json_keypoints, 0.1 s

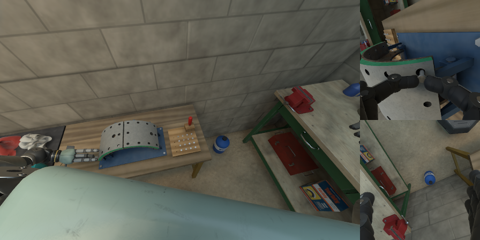R 358 -490 1360, 0 0 -100, 0 100 0, 126, tips 0 -75 145, 23 74 147, 0 74 147, -23 74 147. L 274 530 924, 29 -78 -55, 5 58 -81, 5, tips 0 14 129, 23 -84 142, 0 -9 130, -23 -84 142. Base. Head 10 56. Camera 123 15 1652, 55 10 -83, 17 -98 0
{"right": {"points": [358.3, -489.6, 1480.2, 358.1, -562.8, 1360.3, 358.1, -416.7, 1360.2], "thumb": [0.0, -75.3, 145.1], "index": [23.0, 73.7, 146.7], "middle": [0.0, 73.7, 146.7], "ring": [-23.0, 73.7, 146.7]}, "left": {"points": [239.1, 623.8, 989.1, 275.0, 537.2, 913.2, 273.9, 522.3, 933.9], "thumb": [0.0, 14.4, 128.8], "index": [23.0, -83.8, 142.1], "middle": [0.0, -8.8, 130.3], "ring": [-23.0, -83.9, 142.1]}, "base": [0.0, 0.0, 0.000], "head": [0.174, 0.978]}

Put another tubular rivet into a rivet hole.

{"right": {"points": [358.3, -489.7, 1480.3, 358.1, -562.7, 1360.2, 358.2, -416.6, 1360.3]}, "left": {"points": [243.2, 620.1, 987.8, 279.0, 531.8, 914.1, 278.1, 520.2, 930.3], "thumb": [0.0, 11.6, 126.5], "index": [23.0, -83.5, 142.3], "middle": [0.0, -3.0, 127.1], "ring": [-23.0, -83.5, 142.2]}, "base": [0.0, -0.1, 0.000], "head": [0.172, 0.978]}
